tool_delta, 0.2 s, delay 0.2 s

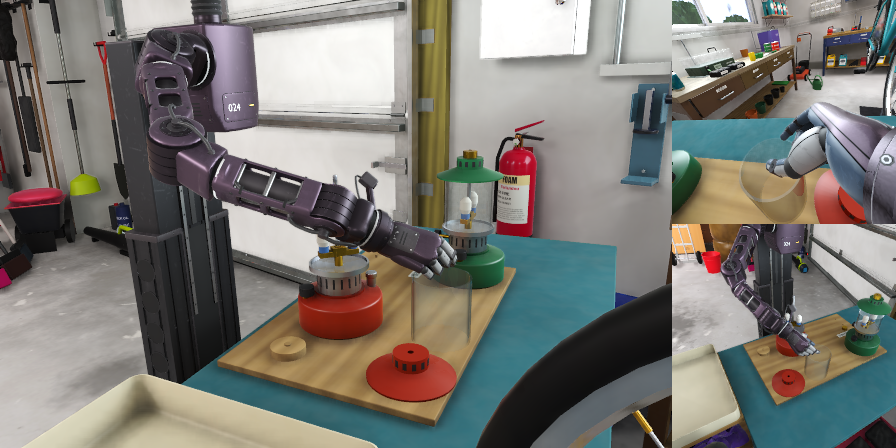R 151 298 800, 46 64 61, 80 -1 -60, 19, tips 13 17 105, 12 62 105, 5 36 62, -8 34 55, -18 33 50. Base. Camera 1281, -1 28 96, 100 4 0

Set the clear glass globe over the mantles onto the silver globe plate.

R500499500500500500512t500489501i500513500m500501508r500500503l500500501 B500500500
